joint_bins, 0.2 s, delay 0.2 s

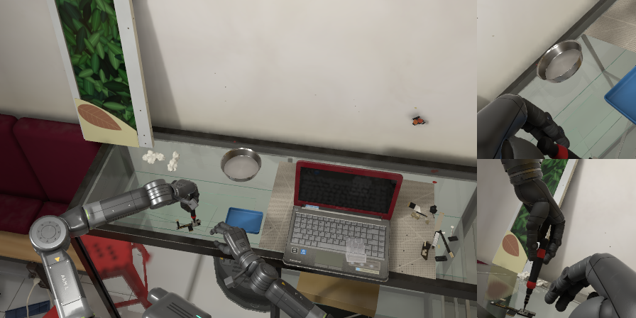R joints 47 32 -61 110 4 -22 71, 501 56 51, 39 72 -57, 62 26 74, 20, tips 15 29 125, 24 64 126, 6 64 125, -10 40 66, -21 39 60. L joints 118 39 -114 95 83 -52 50, 566 152 110, 4 -5 -100, -98 21 -5, 9, tips 14 -34 125, 23 -59 126, 5 -57 125, -10 -43 56, -22 -42 51. Torso joints 371. Camera -336 -265 1422, 64 18 -75, 21 -98 -5

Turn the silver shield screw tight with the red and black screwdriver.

128 128 128 128 128 128 128 52 128 128 128 128 128 128 128 128 128 128 128 128 128 128 128 108 129 153 106 170 117 38 0 128 128 128 128 128 128 128 128 128 128 128 128 128 128 128 128
